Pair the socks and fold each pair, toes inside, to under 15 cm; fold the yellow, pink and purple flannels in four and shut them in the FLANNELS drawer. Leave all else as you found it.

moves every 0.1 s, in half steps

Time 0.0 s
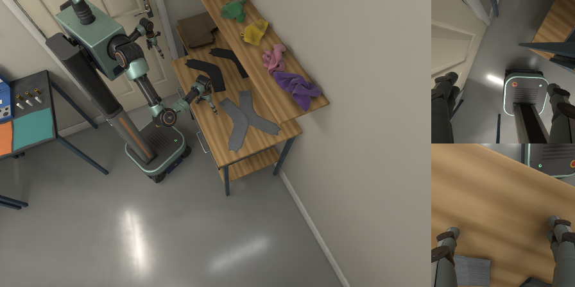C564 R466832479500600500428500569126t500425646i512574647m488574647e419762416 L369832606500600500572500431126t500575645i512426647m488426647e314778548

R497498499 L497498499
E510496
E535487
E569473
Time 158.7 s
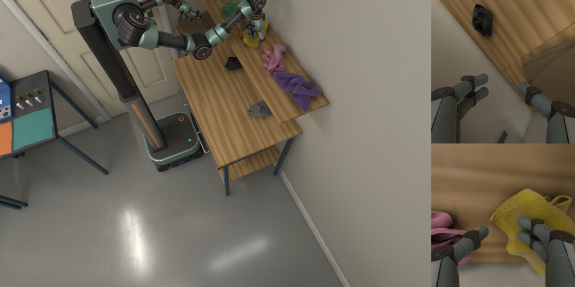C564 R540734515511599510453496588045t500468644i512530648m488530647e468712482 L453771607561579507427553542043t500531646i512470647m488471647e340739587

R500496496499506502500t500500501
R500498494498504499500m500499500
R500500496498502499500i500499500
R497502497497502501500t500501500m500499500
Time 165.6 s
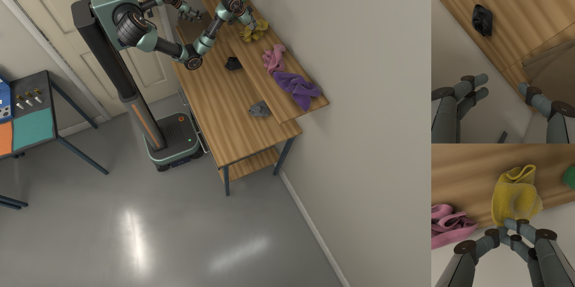C564 R534715517549581533475477594000t500498645i512509647m488499644e455726479 L453771607561579507427553542043t500531646i512470647m488471647e340739587

R487458499531512497500
R487458499531512497500
R487456501531512497500
R487456501531512497500
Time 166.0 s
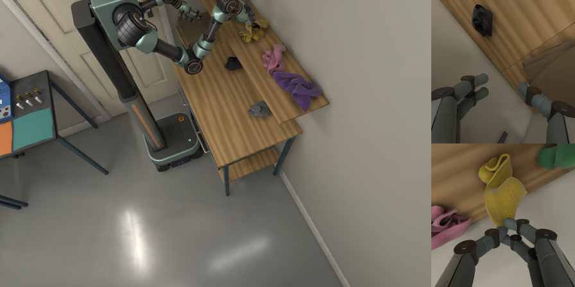C564 R532706518554571545482457589000t500498645i512509647m488499644e456727473 L453771607561579507427553542043t500531646i512470647m488471647e340739587

R485458500530512499500
R485458500531512497500
R487458501531510497500
R487458501530510499500
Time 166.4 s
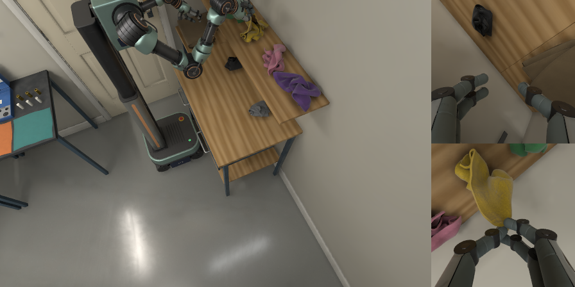C564 R530697518559559555489439578000t500498645i512509647m488499644e456728467 L453771607561579507427553542043t500531646i512470647m488471647e340739587

R483456500529508503500
R479452498529506507500
R478452500529504509500
R478452500529502509500
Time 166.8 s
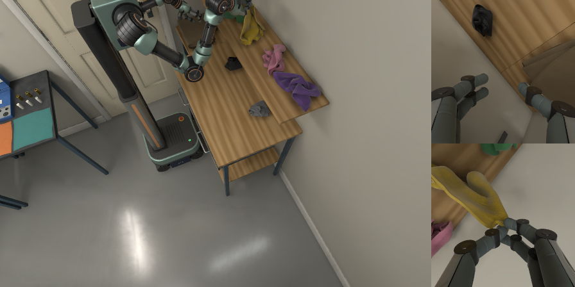C564 R526687519559550564495423564000t500498645i512509647m488499644e458727462 L453771607561579507427553542043t500531646i512470647m488471647e340739587

R477452499529502509500
R477454498529504509500
R477454499529504509500
R477452499529502509500
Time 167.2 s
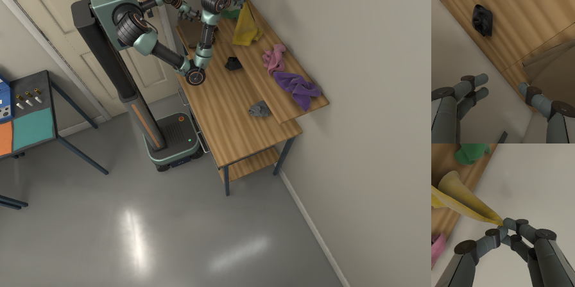C564 R521677519557539572503411546000t500499645i512508646m488499644e461725454 L453771607561579507427553542043t500531646i512470647m488471647e340739587

R477452499527502508500
R478456500525502508500
R485472500517502505500
R492488499
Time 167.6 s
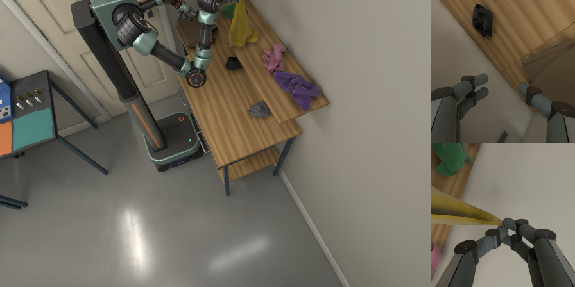C564 R518670519557531576507406533000t500499645i512508646m488499644e462723450 L453771607561579507427553542043t500531646i512470647m488471647e340739587

hold
R498498499
hold
hold
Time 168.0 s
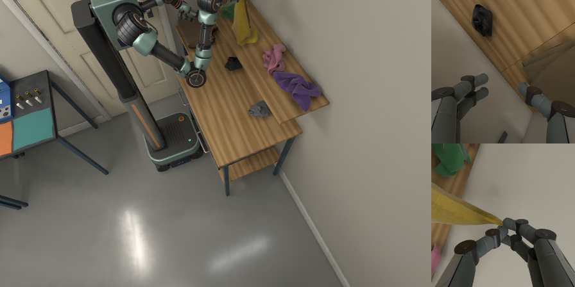C564 R518670519557531576507406533000t500499645i512508646m488499644e462723449 L453771607561579507427553542043t500531646i512470647m488471647e340739587

hold
B498497500
B493489500
B486479500
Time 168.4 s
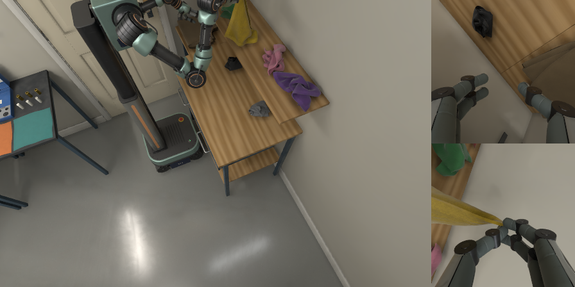C564 R518670518557531576507406533000t500499645i512508646m488499644e462723447 L453772605561579506427554542043t500531646i512470647m488471647e340739585

B479468500
B473459500
B468452500
B465448500
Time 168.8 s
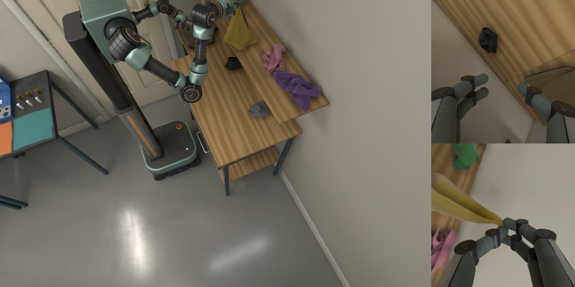C564 R513670495557531576507406533000t500499645i512508646m488499644e458723427 L448771583561579507427554542043t500531646i512470647m488471647e336739566

B463445500
B463445500
B465447499
B468453499
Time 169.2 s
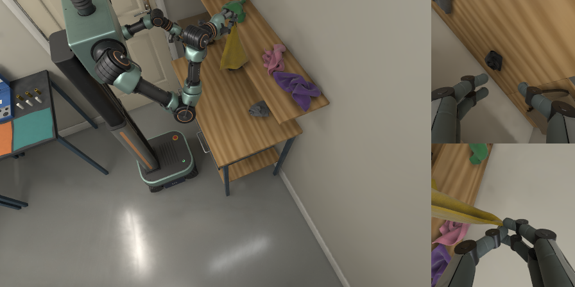C564 R507670468557531576507406533000t500499645i512508646m488499644e452723401 L442771556561579507427553542043t500531646i512470647m488471647e330739539

B473459500
B478467500
B485477500
B492488500
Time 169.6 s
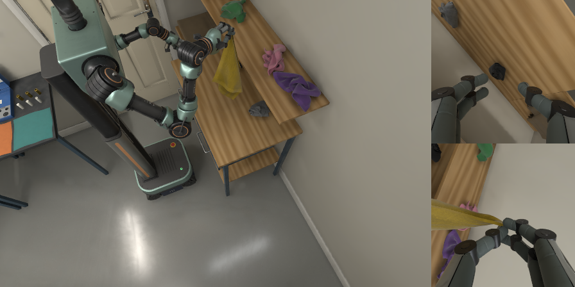C564 R504670452557531576507406532000t500499645i512508646m488499644e448723385 L439770540561579507427553543043t500531646i512470647m488471647e326739522

hold
hold
hold
hold
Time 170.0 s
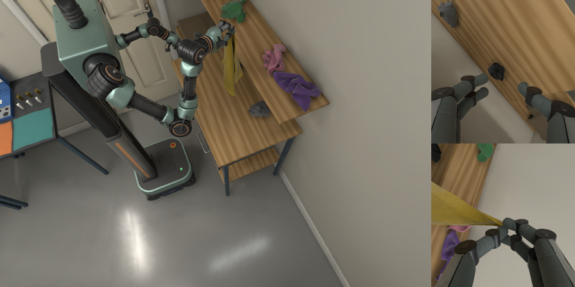C564 R504670455557531576508406533000t500499645i512508646m488499644e448723384 L439771542561579506427553542043t500531646i512470647m488471647e326739521

hold
hold
hold
hold
